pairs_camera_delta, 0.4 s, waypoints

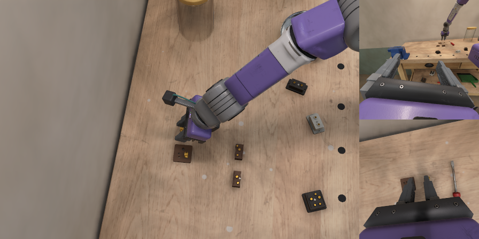R 7 29 978, -37 30 88, 12 -92 37, 27. L 771 288 634, -99 3 15, 7 -79 61, 94. Camera 970, -8 -38 -92

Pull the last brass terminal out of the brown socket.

R: position x=+15 y=+38 z=-24 rotation rx=+0.1 ry=+0.7 rz=-0.3 grip=+2 | L: position x=+0 y=+0 z=+0
